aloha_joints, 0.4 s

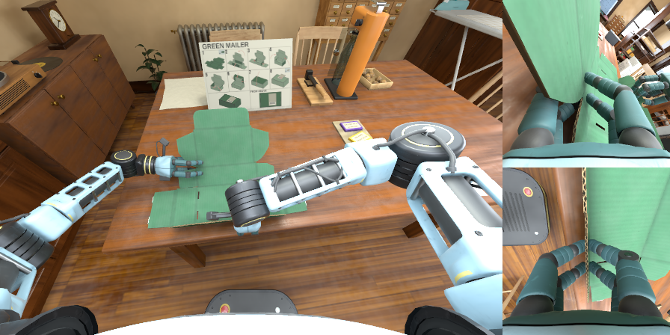R joints 85 16 -104 121 62 -83 104, 339 16 48, 27 3 -96, 96 9 27, 0, tips 18 -4 128, 19 8 129, -19 9 128, -19 -4 127. L joints 37 50 -51 70 142 -66 29, 521 182 58, 14 -96 -26, -74 -27 62, 0, tips 19 3 129, 19 -9 132, -19 -7 129, -19 6 130. Torso joints 625. Base. Head 0 52. Camera 127 3 559, 62 0 -79, 0 -100 0
[0.651, 0.868, -0.896, 1.221, 2.483, -1.155, 0.505, 0.00, 0.019, 0.003, 0.129, 0.019, -0.009, 0.132, -0.019, -0.007, 0.129, -0.019, 0.006, 0.130, 1.478, 0.280, -1.813, 2.115, 1.083, -1.448, 1.809, 0.00, 0.018, -0.004, 0.128, 0.019, 0.008, 0.129, -0.019, 0.009, 0.128, -0.019, -0.004, 0.127, 0.625, 0.000, 0.000, 0.000, 0.001, 0.902]

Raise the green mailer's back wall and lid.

[0.586, 0.837, -0.822, 1.310, 2.454, -1.145, 0.213, 0.00, 0.019, -0.021, 0.113, 0.019, 0.033, 0.097, -0.019, 0.029, 0.101, -0.019, -0.031, 0.100, 1.495, 0.357, -1.834, 2.163, 1.084, -1.430, 1.819, 0.00, 0.018, 0.019, 0.113, 0.019, -0.028, 0.101, -0.019, -0.022, 0.106, -0.019, 0.024, 0.106, 0.622, 0.000, 0.000, 0.000, 0.002, 0.902]
